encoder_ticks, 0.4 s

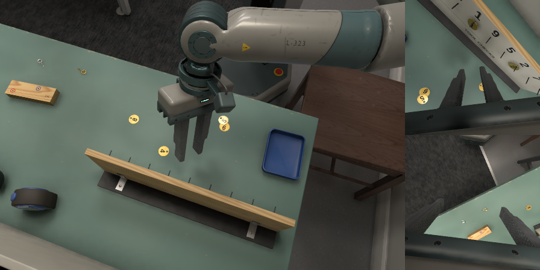R joints 112 5 -93 68 -69 97 -116, 642 49 220, 0 0 -100, 0 100 0, 128. L joints 108 65 -107 106 74 -83 -50, 631 487 67, 31 23 -92, 95 -8 30, 33. Torso joints 567. Camera 724 662 620, -23 -31 -92, -82 58 1
3323,2105,993,2822,1261,3153,727,128,3273,2783,835,3258,2893,1104,1476,33,567

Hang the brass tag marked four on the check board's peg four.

3323,2105,993,2823,1261,3153,727,128,3203,2642,862,2987,3136,1074,1676,33,567
